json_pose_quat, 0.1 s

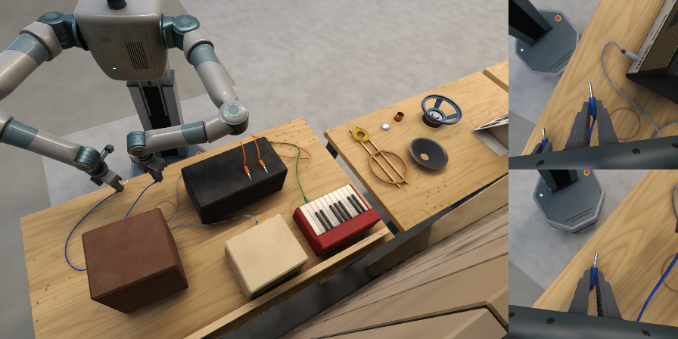R 538 -73 49, -12 9 -99, 58 82 0, 12. L 523 95 94, -8 5 -100, 51 86 0, 13. Base. Camera 1176 360 1168, -53 11 -84, 9 99 8
{"right": {"position": [0.538, -0.073, 0.049], "rotation": [0.068, -0.301, -0.951, -0.023], "gripper": 0.012}, "left": {"position": [0.523, 0.095, 0.094], "rotation": [0.045, -0.264, -0.963, -0.011], "gripper": 0.013}, "base": [0.000, 0.000, 0.000]}

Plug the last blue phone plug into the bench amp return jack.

{"right": {"position": [0.538, -0.075, 0.061], "rotation": [0.067, -0.301, -0.951, -0.024], "gripper": 0.000}, "left": {"position": [0.523, 0.103, 0.106], "gripper": 0.000}}
